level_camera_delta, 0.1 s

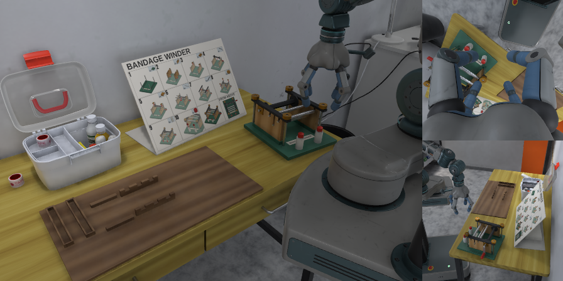R 309 410 903, 0 100 -1, -89 0 -46, 84, tips 0 -51 157, 51 0 157, 0 51 157, -51 0 158. Base. Camera 624, 0 52 85, 100 0 0

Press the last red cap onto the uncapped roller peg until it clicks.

done
